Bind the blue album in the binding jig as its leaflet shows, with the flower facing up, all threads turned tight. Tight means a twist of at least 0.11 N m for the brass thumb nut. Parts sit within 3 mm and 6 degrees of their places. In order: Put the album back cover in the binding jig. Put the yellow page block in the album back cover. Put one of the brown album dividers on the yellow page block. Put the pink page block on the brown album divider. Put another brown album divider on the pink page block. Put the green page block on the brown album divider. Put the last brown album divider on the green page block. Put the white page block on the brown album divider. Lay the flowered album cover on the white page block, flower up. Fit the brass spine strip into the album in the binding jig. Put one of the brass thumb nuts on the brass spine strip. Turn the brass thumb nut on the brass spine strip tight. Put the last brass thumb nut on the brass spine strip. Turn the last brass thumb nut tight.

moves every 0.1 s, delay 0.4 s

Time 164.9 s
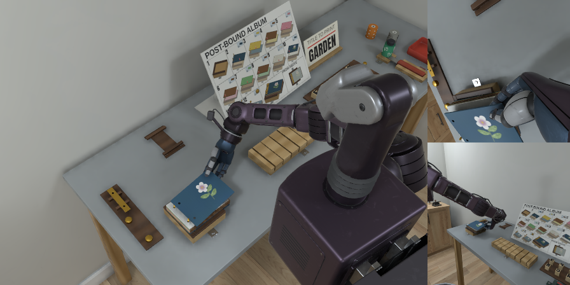C551 R492756429457518412487596526000t511534604i517545605m506543605r490542601l477541592e567698427

R508494506497500504500i502486494m503485491
R512497510
R514500512499500499500i500485493m501488493r500499500
R515504512499500496500t501526487i497485493m500490495
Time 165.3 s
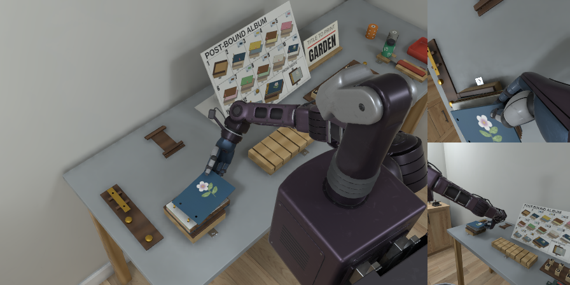C551 R492753429456512411482596522000t511535603i515546605m501543605r490540600l477541592e568698427

R513507510499500494500
R507505505i501488495m499492496
R502502501t501527486i498488494m497495497r501497499
hold
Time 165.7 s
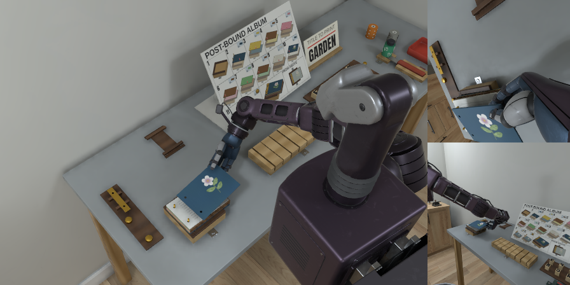C551 R497753434456510411481596520000t512534604i516545605m504542605r489541600l477541592e568698427

Rm500490494
R500499498500500499500i500488495m501488493
R498500497497502497500
R497502496494503496500
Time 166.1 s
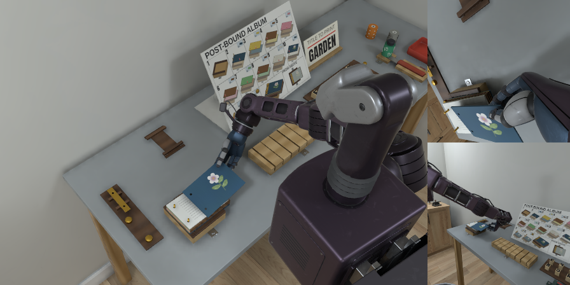C551 R500755436456511411485597519000t512534604i517544605m504543605r489541601l477541592e567698427

R497503495493504495500i499486494m501488493
R497502496493504495500
Ri497486493m501489494
Rt502528486i494486493m499492496r501496498
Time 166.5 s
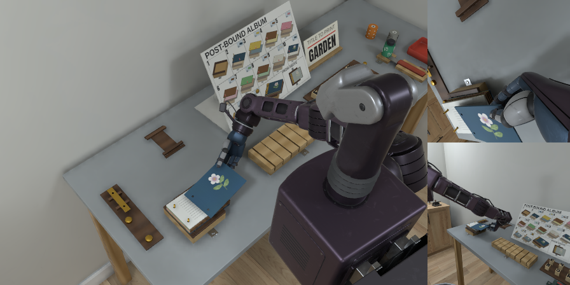C551 R500755436455509411488598516000t512534604i518545605m503542605r490541601l477541592e565698426

hold
Ri497488494m501489493
R499499498i499488494m502487492r500497498
R493497493497501499500i500489495m502488492
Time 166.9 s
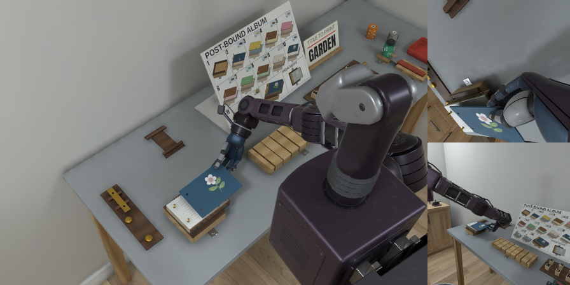C551 R499756435452505412493599509000t511532604i520543605m504542605r490542601l477541592e562698425

R486494489494502499500i502490495m501490494r500499499
R483495486495502499500i500488495m500491495e493499499
R485498486497502499500m501490494r500501500e496499499
R488500487i500487494m502488492e497501498
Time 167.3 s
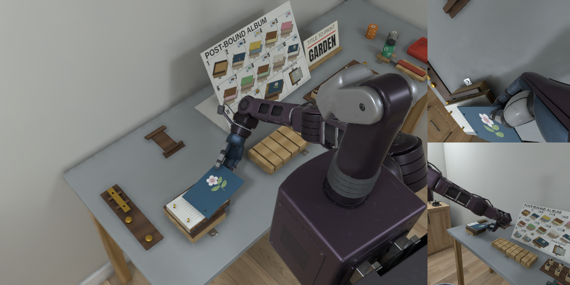C551 R499755435452505412494599509000t511533604i516544605m504542604r490540600l477541592e562699425

R490502489e496503497
R493505491t500527486i502488494m502489493
R496507494i503490496m500491495
R498506496
